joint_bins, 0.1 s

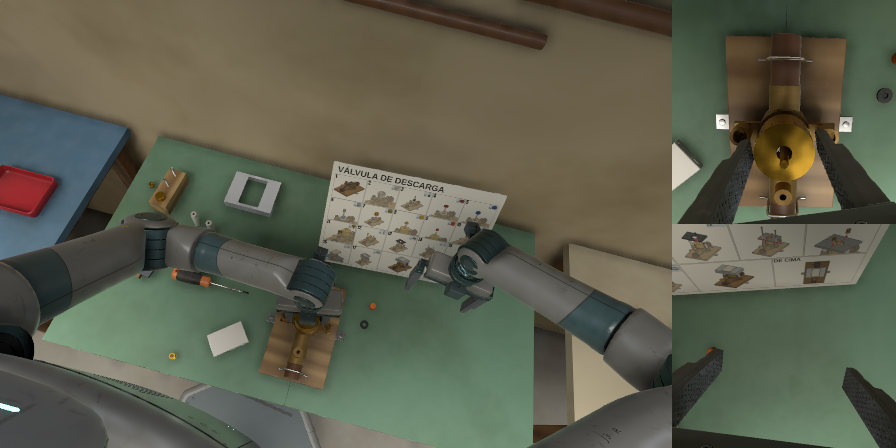R joints 86 53 -119 107 77 -60 58, 534 -338 149, 0 0 -100, 0 -100 0, 128. L joints 40 7 -79 108 42 -106 107, 378 -75 102, 0 0 -100, 30 -95 0, 67. Torso joints 925. Base. Camera 165 -131 1037, 45 8 -89, 36 -93 10

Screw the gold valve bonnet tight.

128 128 128 128 128 128 128 255 132 129 123 128 131 131 112 133 128 128 128 128
